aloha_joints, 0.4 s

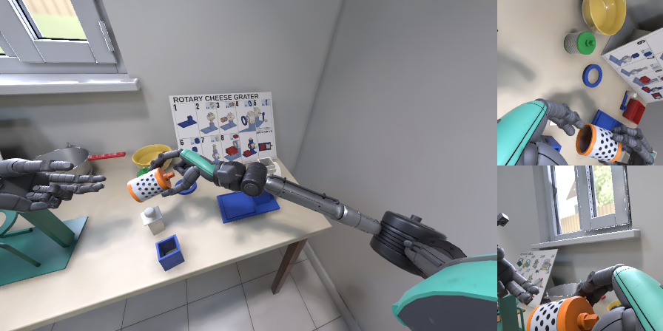R joints 46 43 -50 117 59 -18 42, 498 50 184, 7 87 -49, 81 24 53, 48, tips 15 13 124, 25 78 125, 6 75 125, -10 42 56, -22 42 51. L joints 76 78 -63 107 -49 60 -94, 486 175 238, -12 -99 -6, -49 1 87, 77, tips 15 -1 124, 24 -93 126, 6 -93 125, -10 -40 66, -21 -39 60. Torso joints 210. Base. Camera 158 -31 471, 72 -30 -62, -34 -94 6
[1.335, 1.355, -1.102, 1.875, -0.857, 1.051, -1.638, 0.80, 0.015, -0.001, 0.124, 0.024, -0.093, 0.126, 0.006, -0.093, 0.125, -0.010, -0.040, 0.066, -0.021, -0.039, 0.060, 0.810, 0.757, -0.877, 2.044, 1.025, -0.308, 0.727, 0.50, 0.015, 0.013, 0.124, 0.025, 0.078, 0.125, 0.006, 0.075, 0.125, -0.010, 0.042, 0.056, -0.022, 0.042, 0.051, 0.210, 0.000, 0.000, 0.000]

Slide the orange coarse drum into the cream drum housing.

[1.309, 1.238, -1.171, 1.886, -0.953, 0.975, -1.364, 0.80, 0.015, -0.001, 0.124, 0.024, -0.093, 0.126, 0.006, -0.093, 0.125, -0.010, -0.040, 0.067, -0.021, -0.040, 0.060, 0.526, 0.664, -0.633, 2.126, 0.794, -0.351, 0.966, 0.35, 0.018, 0.050, 0.114, 0.022, 0.057, 0.121, 0.006, 0.057, 0.119, -0.010, 0.042, 0.056, -0.022, 0.042, 0.051, 0.210, 0.000, 0.000, 0.000]
